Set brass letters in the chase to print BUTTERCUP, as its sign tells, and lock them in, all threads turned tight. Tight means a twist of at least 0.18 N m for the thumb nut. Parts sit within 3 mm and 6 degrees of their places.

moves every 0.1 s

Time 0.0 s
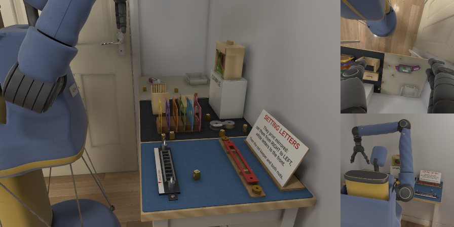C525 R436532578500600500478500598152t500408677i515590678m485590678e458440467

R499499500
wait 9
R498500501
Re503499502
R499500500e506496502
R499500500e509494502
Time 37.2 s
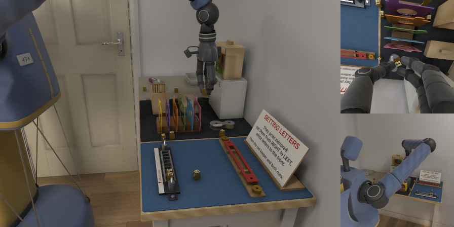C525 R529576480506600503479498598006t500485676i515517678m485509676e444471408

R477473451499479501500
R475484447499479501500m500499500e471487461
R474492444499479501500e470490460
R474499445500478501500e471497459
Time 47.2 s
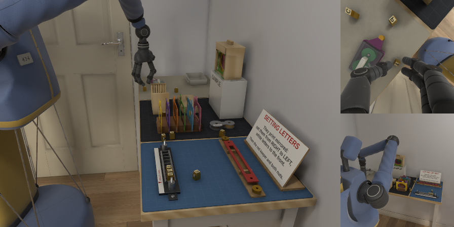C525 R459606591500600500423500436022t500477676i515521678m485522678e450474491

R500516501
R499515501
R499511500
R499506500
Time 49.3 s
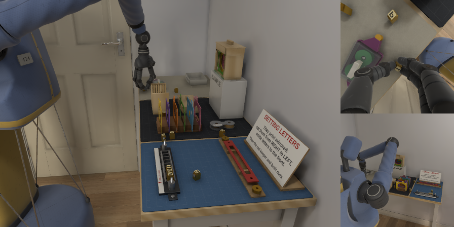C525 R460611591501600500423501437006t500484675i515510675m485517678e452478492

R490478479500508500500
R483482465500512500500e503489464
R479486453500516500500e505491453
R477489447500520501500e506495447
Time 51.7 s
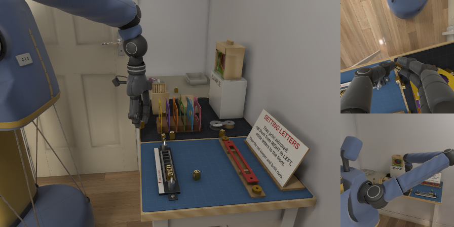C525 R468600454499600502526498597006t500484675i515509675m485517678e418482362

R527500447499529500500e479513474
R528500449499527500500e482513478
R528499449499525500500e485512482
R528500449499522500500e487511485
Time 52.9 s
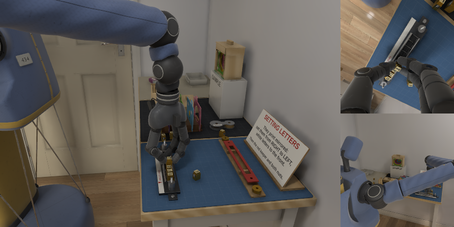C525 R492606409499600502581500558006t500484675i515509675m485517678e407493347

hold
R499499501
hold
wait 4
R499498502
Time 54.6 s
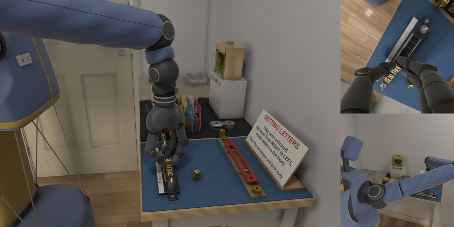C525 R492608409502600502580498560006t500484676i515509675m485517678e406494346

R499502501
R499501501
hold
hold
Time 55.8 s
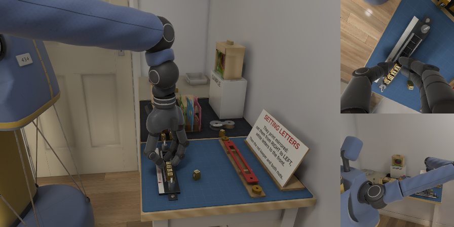C525 R492609409502600502580498560014t500480676i515513676m485520678e406495346

Rt500498501i500506502
Ri500505502
Rt500499500i500504501
hold
hold
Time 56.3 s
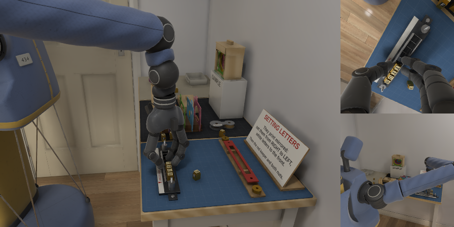C525 R492609409502600502580498560019t500479677i515520678m485521678e406495346

R499489501t500498500i500502500m500501500
R501479500500499500500e499490503
R511474496500493501500
R523475492501486502500t500496500i500504500m500504500
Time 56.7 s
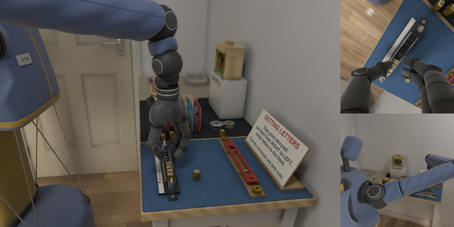C525 R495601407501600502576498565022t500477677i515521678m485521678e406491347

R535483488502480502500
R540494486502477502500e526496522
R535504487502480502500t500499500e526498522
R525508491501487501500
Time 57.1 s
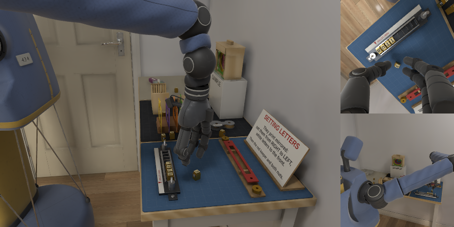C525 R511601402496600506554497584029t500474677i515525678m485525678e415488356

R511509495500494500500
R502508499
R498505501
hold
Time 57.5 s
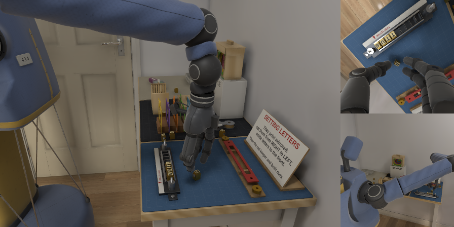C525 R512604401495600506551498586029t500473677i515525678m485525678e417490357

R499499501
hold
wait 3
R499506501
R499513501
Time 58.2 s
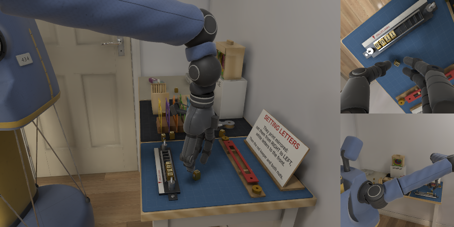C525 R512605401496600506551497586029t500474677i515525678m485525678e418491357

R499517501
R499515501m500499500
R499511500t500503499i500498500m500497499
R499505501t500502500m500498500
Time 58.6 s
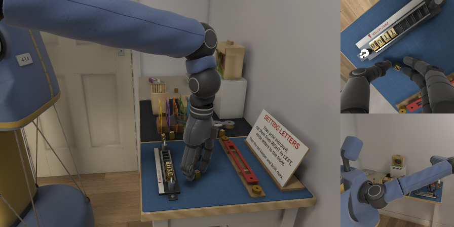C525 R512612401495600506551498586029t500474677i515525678m485525678e419494356

R499501501t500503499m500497499
Rt500506498i500496499m500495499
R499499501t500501500i500499500m500499500
Rt500503499i500497499m500498499
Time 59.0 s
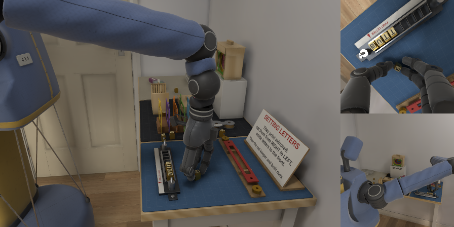C525 R512613401496600506551497586020t500478675i515522677m485520677e419495356

Rt500501502i500497501m500497501
Rt500502501
Rt500502501i500497501m500497501
Rt500504500i500495500m500495500
Rt500505500i500495500
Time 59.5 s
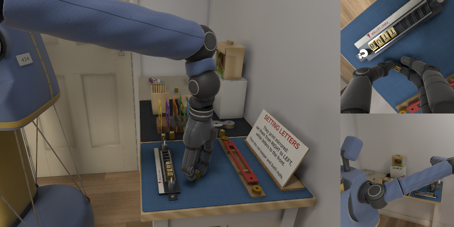C525 R512613401496600506551497586015t500480676i515518678m485518678e419495356

Rt500502499i500498499m500498499
Rt500504498i500497499m500496498
Rt500507496i500496497m500492496
Ri500496498
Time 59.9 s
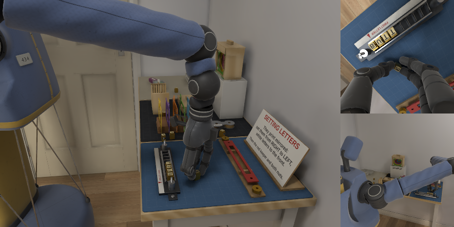C525 R512613401496600506551497586010t500483676i515514677m485517678e419495356

Rt500508497i500496498m500491497
Rt500507498
Ri500498500
Rt500506498
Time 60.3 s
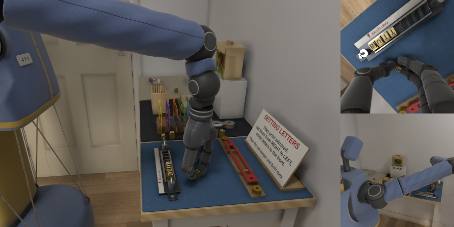C525 R512613401496600506551497586006t500485675i515510675m485517678e419495356

R499497501
R499490501
R498482502500501499500i500499500m500489496
R492474505500506499500e491490496
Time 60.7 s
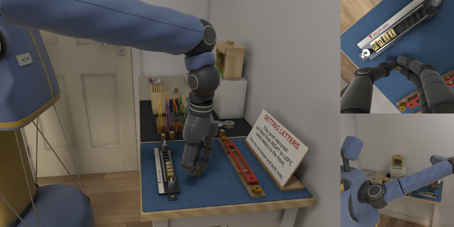C525 R512609401496600506553497585006t500485675i515509676m485517678e418494356

R485470509500511499500e485491491
R474475515501517498500e479497484
R465486520502520498500e475504479
R462496522502519498500e476508479
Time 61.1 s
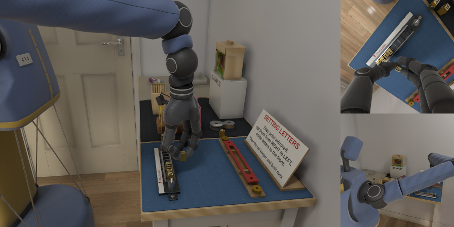C525 R500600408501600507572494569006t500485675i515509676m485517678e408491349

R466502521502516499500
R477509515502511500500
R487513509501506500500
R494513504
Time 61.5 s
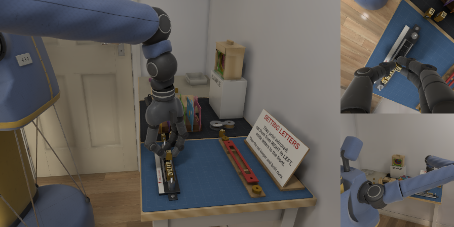C525 R492605413504600508581492558006t500485675i515509676m485517678e403495344

R497509501
R499504501501500500500
R499500501
hold
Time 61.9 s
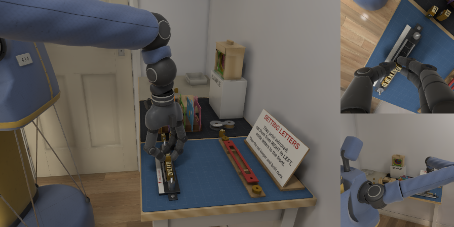C525 R491607413503600509581492558006t500485675i515509676m485517678e403497343

hold
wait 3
R499500501
R498502500499500499500
R498503500
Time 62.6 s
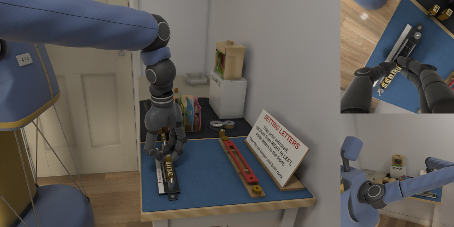C525 R491608413504600509581492558006t500485675i515509676m485517678e403497343

R499504501
R499504501
R499503501
R499502501
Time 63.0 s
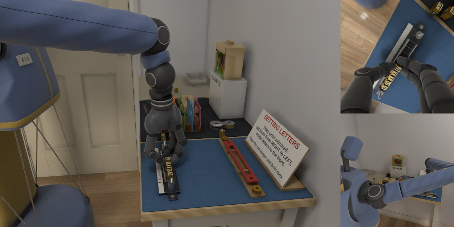C525 R491610413504600509581492558006t500485675i515509676m485517678e403498343

hold
hold
Rt500503499m500495498
Rt500501500m500499500
Rt500499500i500502500m500502500
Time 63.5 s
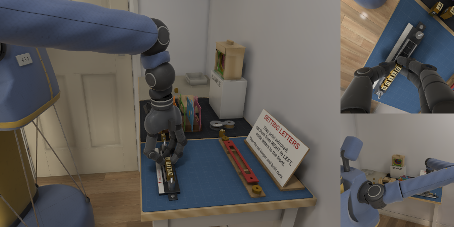C525 R491610413504600509581491558006t500484676i515509676m485517678e403498343

Rt500497500i500503500m500503500
Ri500504500m500504500
hold
Rt500499499m500504501
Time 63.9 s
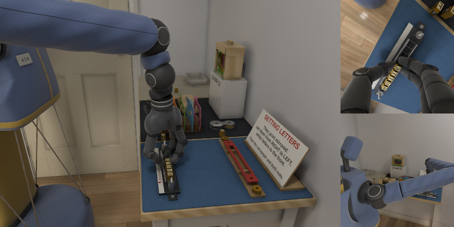C525 R491611413504600509581492558013t500481676i515512676m485520678e403499343

Rt500499500i500505501m500501500
Rt500498501i500506502
Ri500506502
Ri500505502
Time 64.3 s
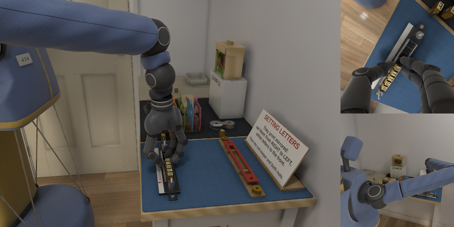C525 R491610413504600508581492558018t500479676i515517677m485521678e403498343

Rt500499500i500503501
hold
R499493501t500498500i500502500m500501500
R499484501e498492501
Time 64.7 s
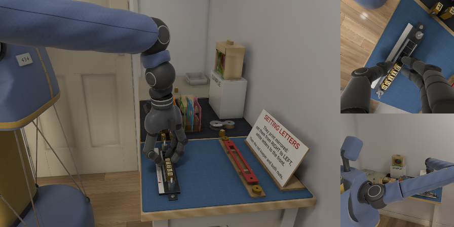C525 R491609413504600509581492558021t500478676i515520678m485521678e403498343

R496477505500494499500
R491474512499484499500
R485479518498475498500
R482487523498469497500e499489504
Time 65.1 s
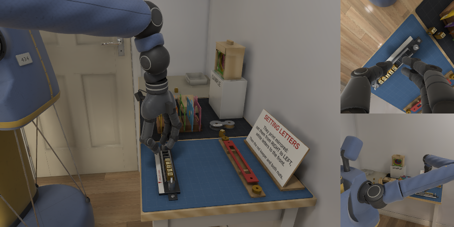C525 R487600418505600508562491578022t500477677i515521678m485522678e401493344

R481494524498467497500
R483497524497466498500
R486498525497466498500
R490499526498466498500e509493509
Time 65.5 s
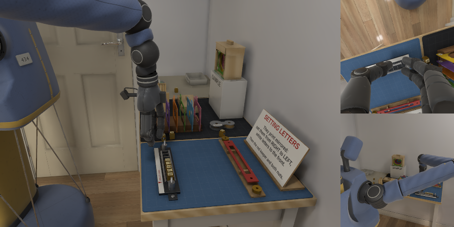C525 R481599428505600507517493598022t500477677i515521678m485522678e403489346

R493499526498466498500e510492510
R497499526498466498500e513492513
R502499527498466498500e516493515
R506499527498467498500e518493517
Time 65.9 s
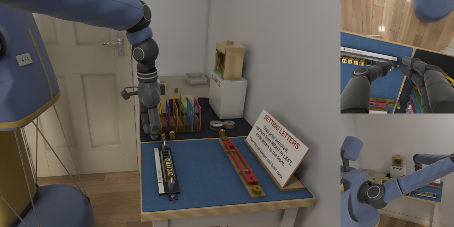C525 R480600438505600506473495596022t500477677i515521678m485522678e409484353

R509499527498467498500e519492519
R511500527498469498500e520493520
R510502526498473498500e519497518
R508506522499479498500e517500516
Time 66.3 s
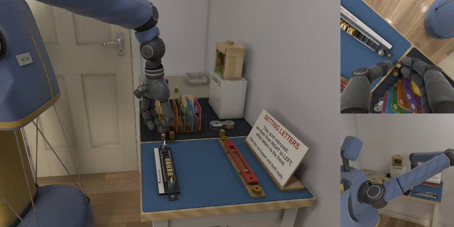C525 R485601450505600505430500571022t500477677i515521678m485522678e418481362

R506509515500486498500
R503509507500494499500
R499507501
R498503500
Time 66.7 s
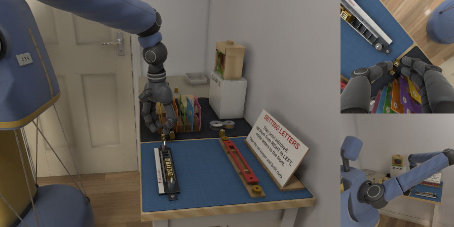C525 R486605452505600505424500565022t500477677i515521678m485522678e422482365

R499500501
hold
hold
R499499501
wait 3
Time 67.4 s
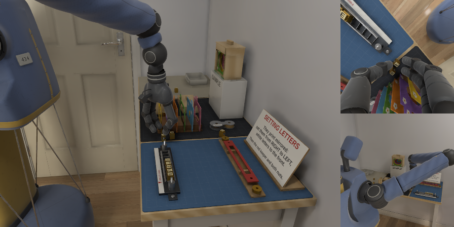C525 R486605452505600506424500565022t500477677i515521678m485522678e422482365

R501505501
R502512501
R502517501
R501516501
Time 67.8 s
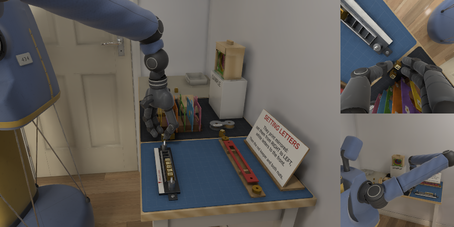C525 R487611452505600505424500565022t500477677i515521678m485522678e424485366

R499511501
R499505501
hold
hold
R499499501t500504500i500496500m500497500
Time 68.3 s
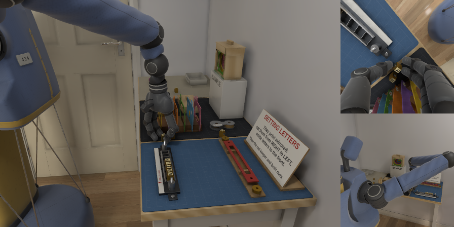C525 R487613452505600506424500565022t500477677i515521678m485522678e425487366

Rt500505500i500495500m500496500
Rt500505500
Rt500505500i500495500m500496500
Rt500501500i500499500m500501500
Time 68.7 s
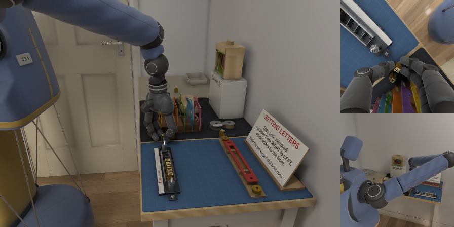C525 R487614452505600506424500565012t500482677i515516678m485518678e425487366

Rt500503499i500498499m500498499
Rt500506497i500496498m500495498
Rt500508496i500494497m500492497
Rt500507497
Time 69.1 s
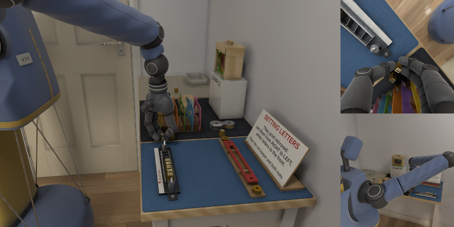C525 R487614452505600506424500565008t500485675i515511676m485519678e425487366

Rm500491497
Ri500498500
hold
hold
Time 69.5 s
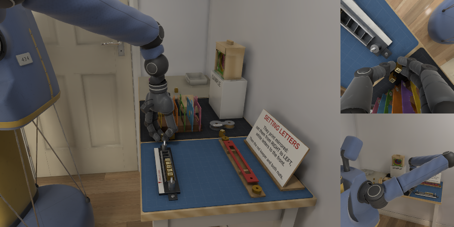C525 R487614452505600506424500565006t500485675i515509675m485518678e425487366

R499492501t500506498
R497486501501501500500e494494498
R489485500502502501500
R482490498504503502500
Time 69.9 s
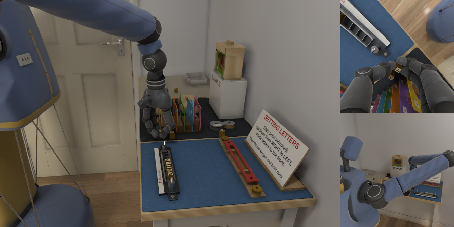C525 R484609452504600507426498567006t500485675i515509675m485518678e422485364

R484501498
R491511499502501501500
R497512501
R499507501
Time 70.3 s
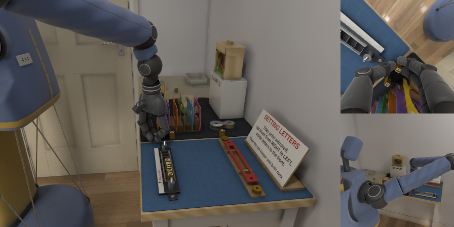C525 R481613452503599510427495568006t500485675i515509675m485518678e420489360

R500502501
R499500501
hold
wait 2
Rt500503499m500495499
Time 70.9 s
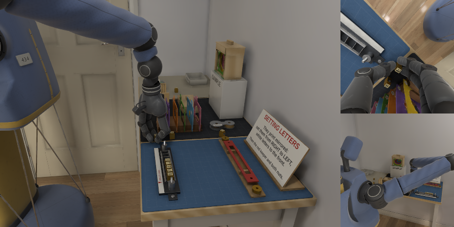C525 R481614452503599510427495568006t500485675i515509675m485518678e420489360

Rt500499500m500499500
Rt500498500i500502500m500501500
Rt500497500i500503500m500503500
Rt500496500i500505500m500504500
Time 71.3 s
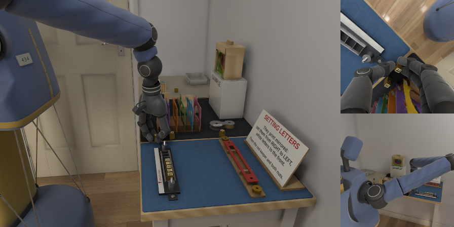C525 R481614452503599510427495568009t500484676i515509675m485520678e420489360

Rt500497500
Rt500497500i500507501m500501500
Rt500497501i500507502m500499500
Rt500497501i500507502
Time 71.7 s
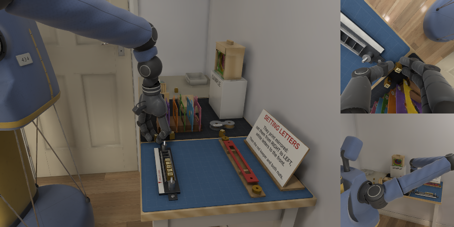C525 R481614452503599510427495568018t500479676i515517676m485522678e420489360

hold
hold
R499488501
R499476501e493489499
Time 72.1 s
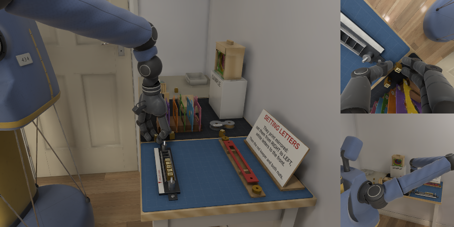C525 R481613452503599510427495568021t500478676i515521677m485522678e420489360

R500462501i500501501e490481500
R500454502500502501500e489478501
R500453502500514503500e490480502
R501457502500526504500e493484503
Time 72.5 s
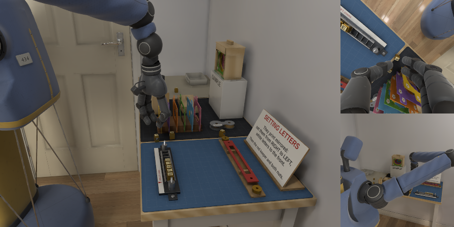C525 R481595452503599511433494574022t500477676i515522678m485521678e415479360

R502463502500533504500e496489503
R502468502500536505500e498492503
R502474502500536505500e499494503
R503474502500536504500e499492504
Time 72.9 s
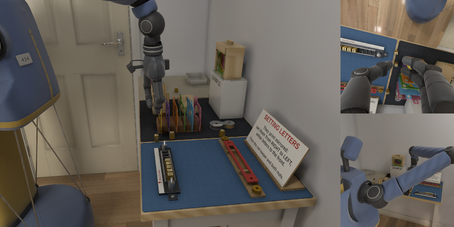C525 R483581452502600510478491597022t500477676i515522678m485521678e413475362

R503475502500537504500e496481509
R504477503500537504500e496480510
R506478503499536504500e500489508
R508480503499537504500e501488511
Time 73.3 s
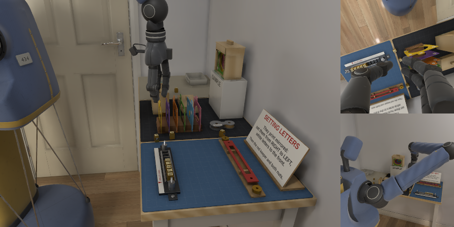C525 R484573453501600509525491596022t500477676i515522678m485521678e412468365

R512485505500537504500e503485515
R515491506500536503500e508492514
R515503506500536503500e514505509
R513513505500537503500e516514505
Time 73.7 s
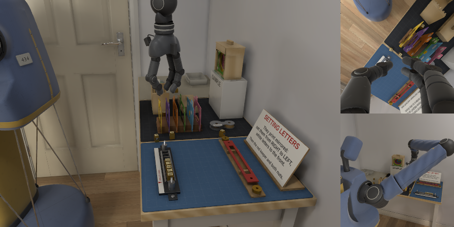C525 R491569455500600508577495564022t500477676i515522678m485521678e415464371

R510520504499536503500e516517503
R507522503499536503500e516520501
R504525503499536503500e515523498
R503529502499536503500e514525497
